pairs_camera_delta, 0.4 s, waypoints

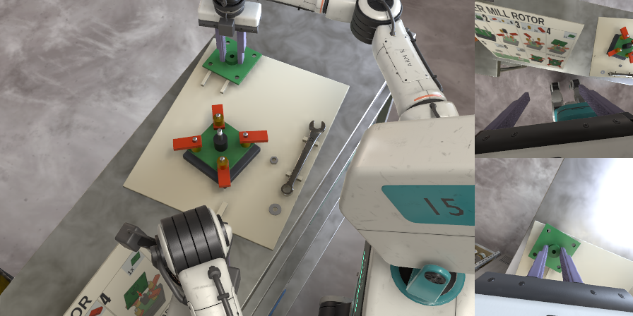R -13 -237 1488, 3 49 87, 98 15 -11, 31. L -39 210 885, 3 48 87, 23 -85 47, 128. Base. Camera 1221, -3 -49 -87

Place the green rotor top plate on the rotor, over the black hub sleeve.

R: position x=-8 y=+26 z=-100 rotation rx=+0.2 ry=+0.9 rz=+1.5 grip=-8 | base forward=+0 left=+0 turn_left=+0.0
